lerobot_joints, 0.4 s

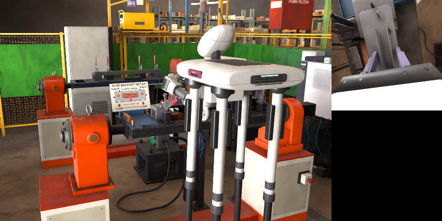R joints -22 109 95 70 89 110 -134, 837 -46 1099, -1 44 -90, 100 1 0, 49. Torso joints 684. Base. Camera -1309 882 1602, 90 -36 -24, -37 -93 0
{"j1.pos": -22.3, "j2.pos": 108.8, "j3.pos": 95.2, "j4.pos": 69.9, "j5.pos": 88.7, "j6.pos": 110.5, "j7.pos": -133.8, "grip.pos": 44, "t1.pos": 684.0, "forward.pos": 0.0, "left.pos": 0.0, "turn_left.pos": 0.0}

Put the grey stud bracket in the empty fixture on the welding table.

{"j1.pos": -20.9, "j2.pos": 110.7, "j3.pos": 94.5, "j4.pos": 67.3, "j5.pos": 88.0, "j6.pos": 112.2, "j7.pos": -131.7, "grip.pos": 44, "t1.pos": 684.0, "forward.pos": 0.1, "left.pos": 0.0, "turn_left.pos": 0.0}
